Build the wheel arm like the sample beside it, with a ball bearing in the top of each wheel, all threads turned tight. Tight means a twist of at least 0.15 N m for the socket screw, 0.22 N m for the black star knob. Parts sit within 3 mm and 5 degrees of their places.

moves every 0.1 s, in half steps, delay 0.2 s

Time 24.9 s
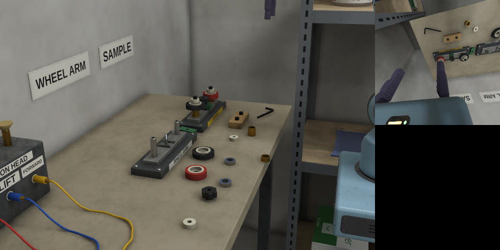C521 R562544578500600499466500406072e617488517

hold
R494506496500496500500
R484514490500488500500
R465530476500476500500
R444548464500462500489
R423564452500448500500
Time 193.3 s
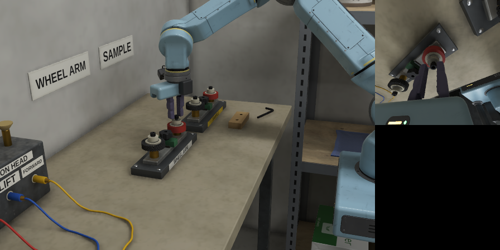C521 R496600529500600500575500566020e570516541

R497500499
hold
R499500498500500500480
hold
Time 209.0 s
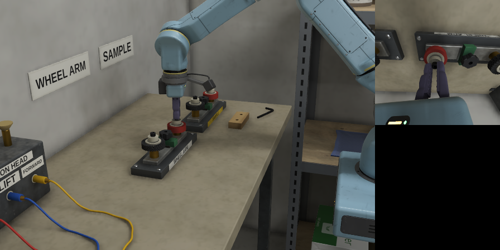C521 R495601526500600500471500404011e567511521

R493500503500614500500
R495500504500616500500
R496500506500614500500
R497500508500614500500
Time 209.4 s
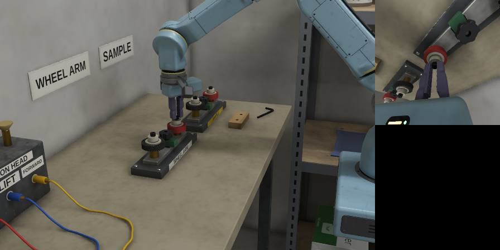C521 R494601527500600500408500461011e565511514

R499500507498614501500
R502500508501614502500
R503500507500614500500
R503500507500614500500
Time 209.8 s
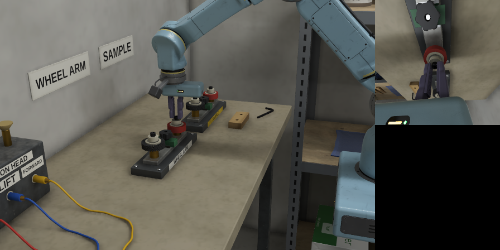C521 R494601528500600500406500535011e563511509

R505500506500616500500
R504500505500600500500
R503500503500558500500
R501500502500518500510
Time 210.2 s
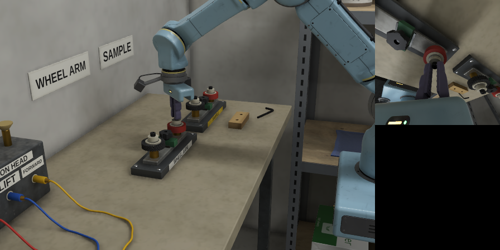C521 R494601529500600500473500596011e561513499

R501500502
hold
hold
R500500500500484500500
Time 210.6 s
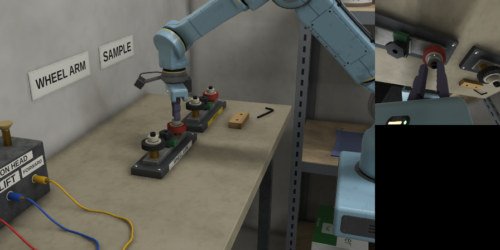C521 R495601529500600500481500598021e561513499

R495500502500440500500
R491500504500402500500
R491500500500388500500
R495500494500386500500e507496539
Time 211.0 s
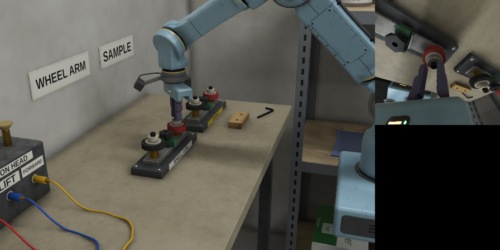C521 R494601529500600500453500588021e562513501

R496500491502384499500e509496538
R498500492502386499500
R499500489500384500500
R502500490500384500500
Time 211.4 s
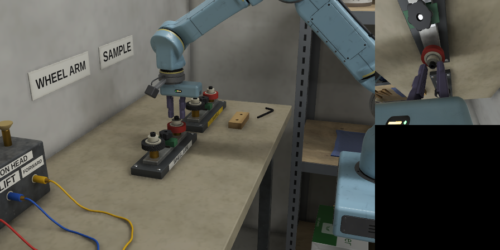C521 R493601528500600500401500510021e563512511

R502500490500386500500
R505500491500388500500
R508500494500386500500
R508500494500386500500
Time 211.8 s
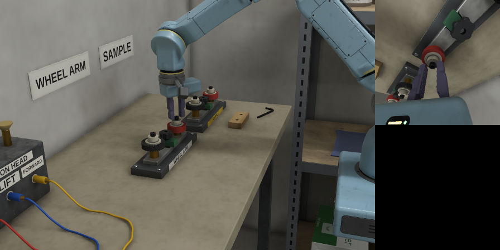C521 R493601526500600500429500430021e565511517

R509500496502384499500
R509502500502388499500
R510500502500390500500
R508500503500390500500
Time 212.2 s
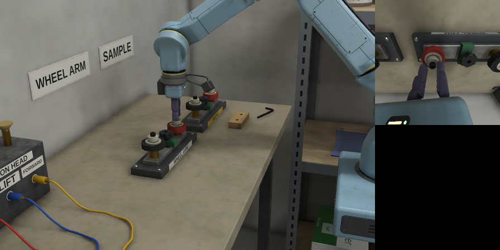C521 R495601525500600500507500400021e567511523

R509500505500390500500
R507500506500392500500
R506500508500392500500e507508539
R503502507500396500500e507510539
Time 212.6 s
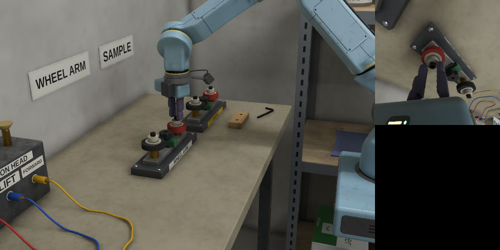C521 R497601526500600500579500438021e569512530

R501502511500398500500
R500500509500396500500
R497500508500396500500
R494500505500396500500
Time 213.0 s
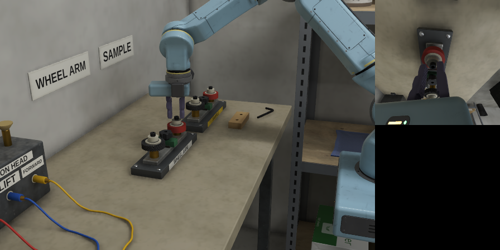C521 R497601528500600500599500513021e570514538

R493500503500416500500
R496500500500458500500
R497500499500488500479
hold
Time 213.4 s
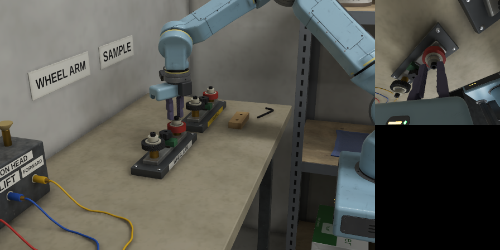C521 R496601528500600500575500566021e570517542

hold
hold
hold
hold
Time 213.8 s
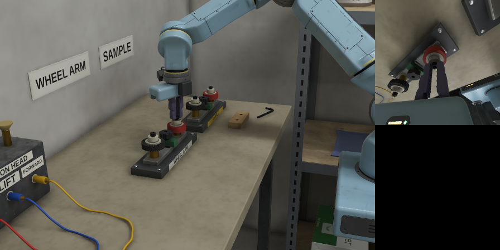C521 R496601528500600500575500566011e569517542

hold
hold
R502500499500544500500
R503500497500588500500
R502500495500602500500
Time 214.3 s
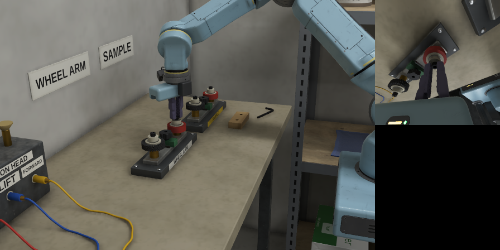C521 R496601528500600500583500555011e569516541

R502500495500604500500
R499500494500606500500e497490475
R499500494500608500500
R498500495500610500500
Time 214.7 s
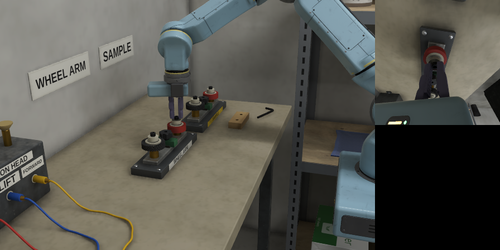C521 R496601527500600500598500480011e569514535

R498500495500608500500
R496500495500610500500
R494500496500608500500
R494500496500610500500
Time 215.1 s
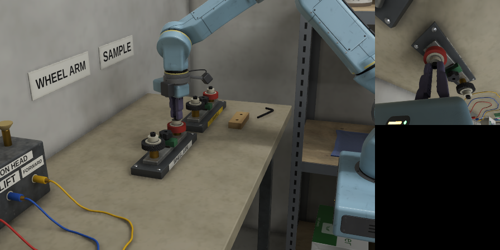C521 R496601526500600500551500414011e568512528

R495500498500608500500
R493500499500610500500
R494500501500612500500
R495500502498614501500
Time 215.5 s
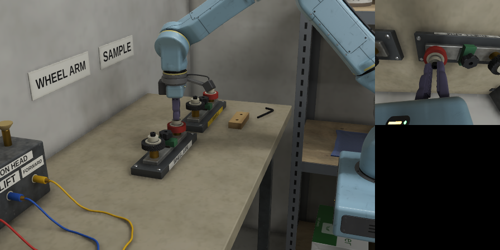C521 R495601526500600500471500404011e566511521

R495500504498614501500
R495500504500616500500e494502477
R496500506500616500500
R499500507500614500500
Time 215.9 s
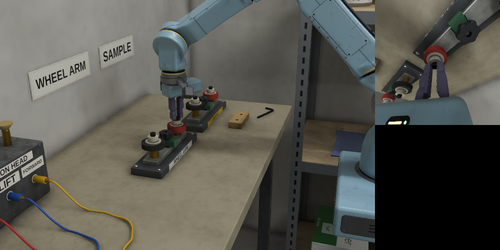C521 R494601527500600500408500460011e565511514

R499500507500614500500
R501500506500614500500
R503500507500614500500
R503500507500614500500
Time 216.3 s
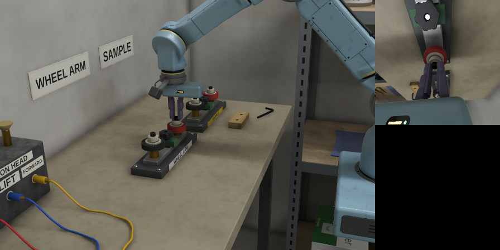C521 R494601528500600500407500536011e563512509

R505500506500614500500
R504500505500602500500
R503500503501558502500
hold
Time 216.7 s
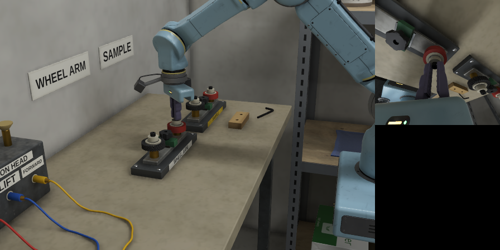C521 R495601529500600500474500596011e561513500

hold
R500500504500500500510
R501500506
hold
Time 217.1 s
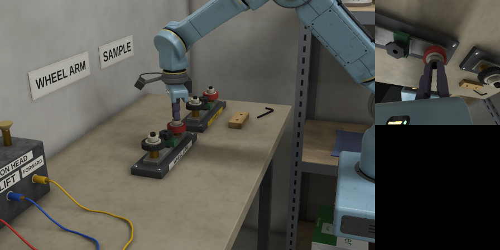C521 R495601529500600500481500598011e561513499

hold
hold
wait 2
R500490500
R500480500
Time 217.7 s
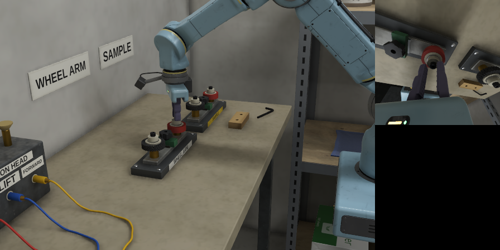C521 R495601529500600500481500598021e561513500

R500476500
R501478502500498500500
R507488506500488500500
R517496512500476500500
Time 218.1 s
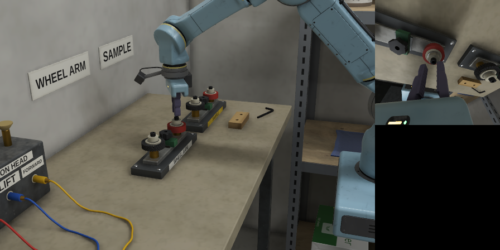C521 R495597530499600500480500598021e563511500

R531500525500454500500
R545500536502434499496
R559500548502418499500
R565500550499408498500
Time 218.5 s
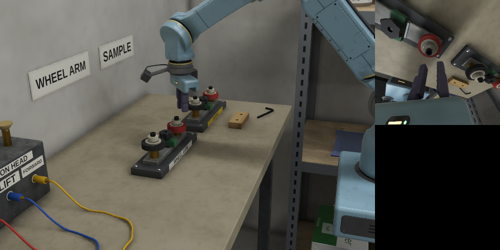C521 R501596535499600500449499586018e568507505

R567502551499404498500
R565508550502406499500
R565512551502406499500
R565514551500406500500
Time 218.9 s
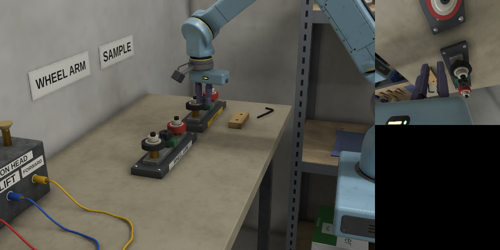C521 R516597546500600500405500533017e578502515

R565516550500406500500
R566520549502406499500
R567522551501406497500
R565522551501406497500
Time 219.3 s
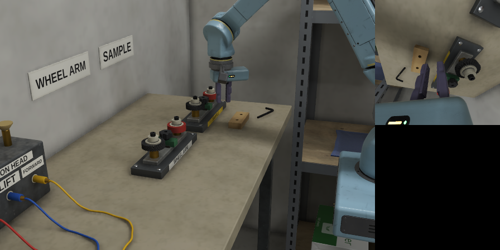C521 R530601557499600500407499462017e586499524

R563522550502406499500e540498548
R565522550500404500500
R565522551500406500500
R565522550502408499500
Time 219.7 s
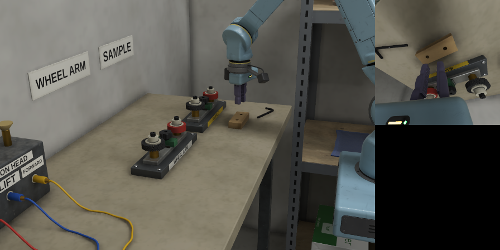C521 R545606568500600500455500411017e594499535

R566522549502408499500
R565522550500406500500
R564522548500410500500
R558520546500416500500
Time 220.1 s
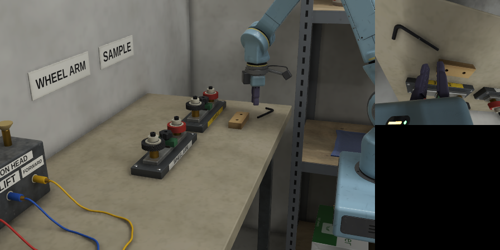C521 R559611579500600500524500403017e603500544

R548516537502430499500
R533510524502452499500
R517506512500474500500
R507502506500490500500
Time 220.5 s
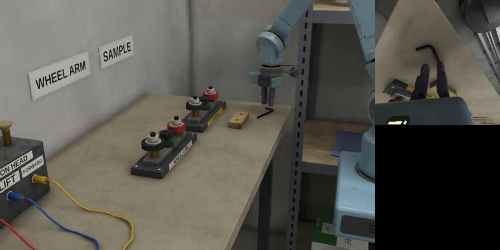C521 R569614587500600500569500428017e611502552

hold
R500500500500500500500
hold
R500500500
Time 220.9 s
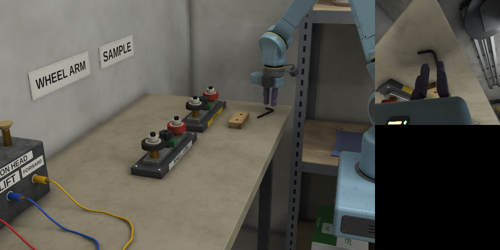C521 R570614587500600500573500431017e612502552

hold
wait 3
R502514499
R501526497500502500500
R502526499
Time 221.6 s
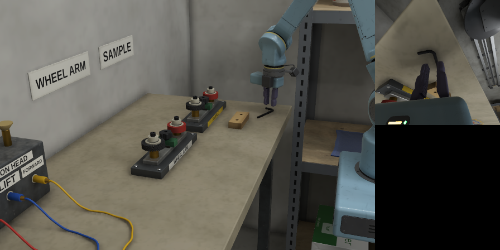C521 R570614587500600500573500431017e612502552

R502520499
R500514500
R498510501
hold
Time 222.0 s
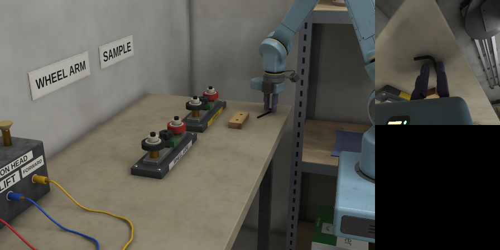C521 R571620587500600500572500431017e609504555

R499500503
R499502503500500500483
R498502501
hold
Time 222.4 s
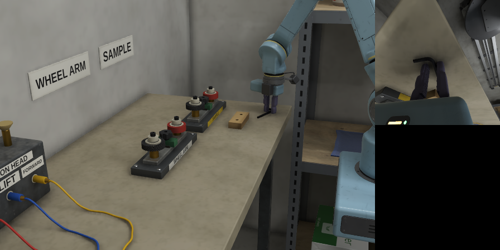C521 R571621587500600500572500431017e609505556

hold
hold
hold
hold
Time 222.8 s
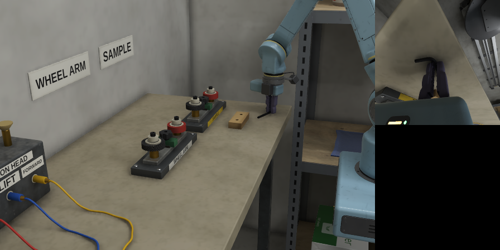C521 R570621587500600500572500431006e609505556

hold
R500492500
R500478500
R497458499
R493440494500502500500
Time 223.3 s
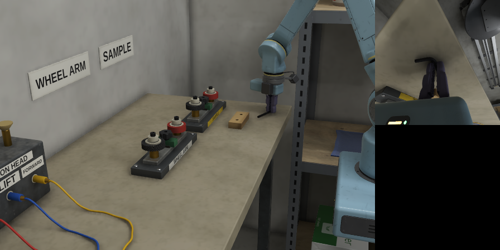C521 R570618587500600500572500431006e610504555

R482422480500508500500
R465416463500516500500
R444428444500524500500
R430448429497528499500
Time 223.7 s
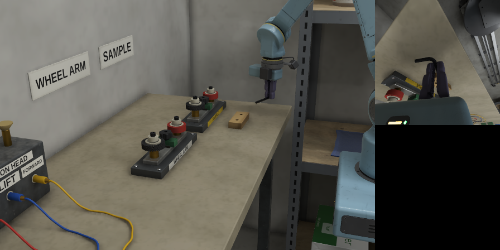C521 R566603583500600500567501426006e613497543

R418468417499532498500
R414486414500536500500
R414496412498538501500
R414500414498536501500
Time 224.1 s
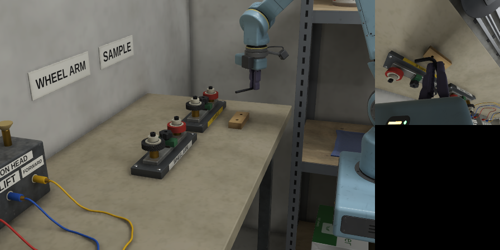C521 R551595568500600500551500414006e608495535

R414500412500536500500
R413500410500538500500
R414500412501536502500
R414500412501536502500
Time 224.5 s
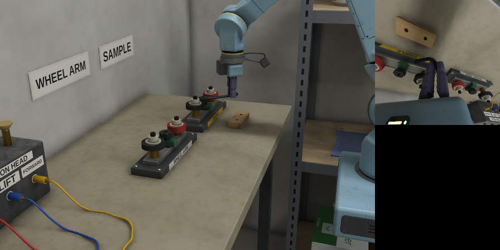C521 R530595546501600500521500402006e594497529

R413500410498538501500
R413500410498538501500e436528476
R414502412500536500500
R417504415500536500500
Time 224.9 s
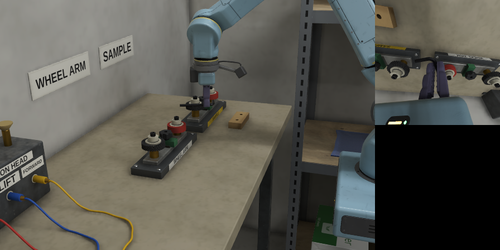C521 R513595529500600500497500400006e584500524

R426514424500532500500
R440526442499526503500
R459528457499518503500
R475524474500510500500
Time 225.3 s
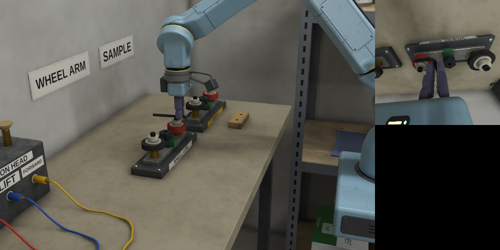C521 R496597512501600500472500404006e570508517

R488512488500504500500
R497504497
hold
hold
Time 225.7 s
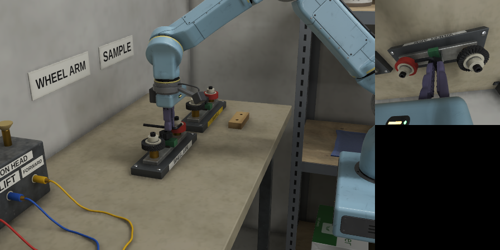C521 R491601507500600500465500406006e563512514

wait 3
R500508500
R501516502
R501516502
R500508500
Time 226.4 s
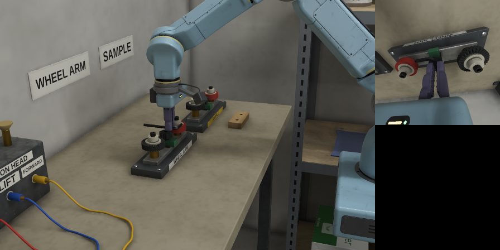C521 R491602507500600500465500406006e563513514

R500504500
R500502500500500500510
R500502500500500500508
hold
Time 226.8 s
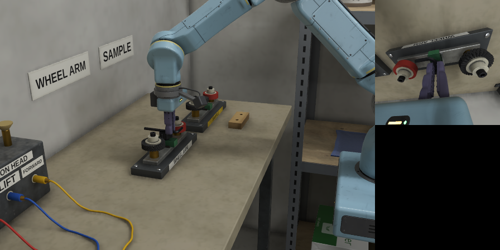C521 R491604507500600500465500406006e563513514

hold
hold
hold
R502504504
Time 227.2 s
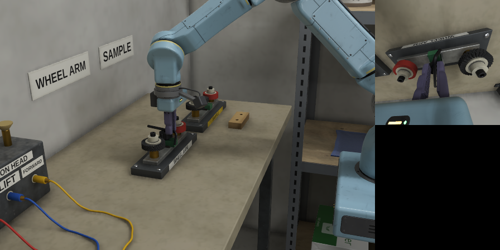C521 R491604507500600500465500406014e563513514

hold
hold
R501504502500500500493
R501504502500500500493
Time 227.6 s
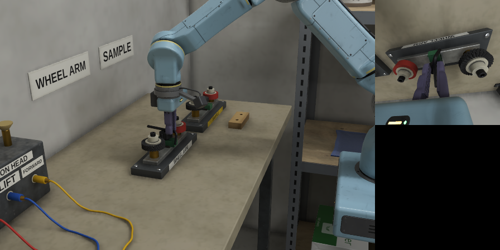C521 R491604507500600500465500406014e563513514

R501504502499500498494
R500504500499500498493
hold
hold
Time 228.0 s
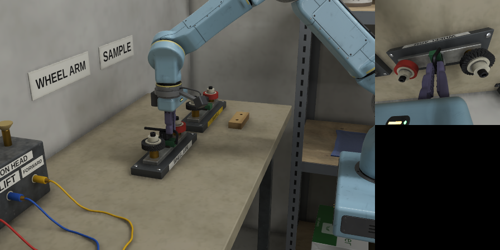C521 R492604508500600500465500406007e563513514

hold
hold
hold
hold
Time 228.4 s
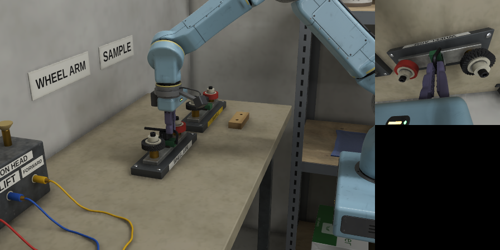C521 R492604508500600500465500406006e563513514

R498502496500500500510
R498502496500500500508
hold
R500504500
hold
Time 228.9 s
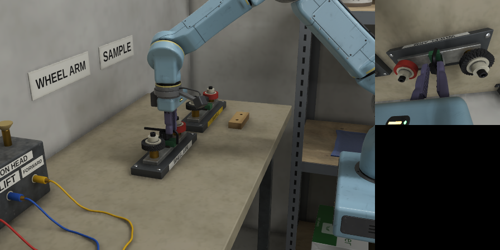C521 R492604508500600500465500406014e563513514

hold
R500504500500500500493
R500504500500500500493
R500504500500500500495
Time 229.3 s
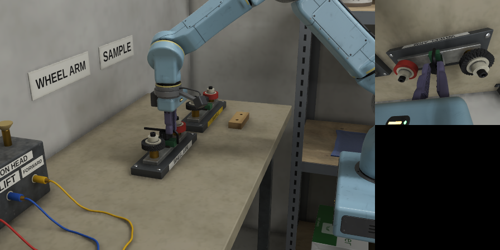C521 R492604508500600500465500406010e563513514

hold
hold
hold
hold
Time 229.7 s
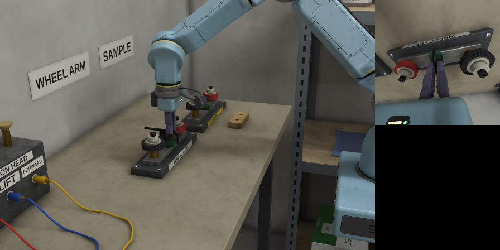C521 R492604508500600500465500406005e563513514

hold
R500498500
R500492500
R500480500
R500468500
R501460502500490500500
R500454504500478500500
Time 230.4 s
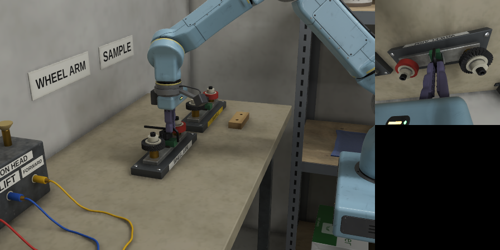C521 R492602508500600500465500406005e564512514

R502454510500458500500
R504458514500440500500
R506468517500422500500
R505478520500408500500
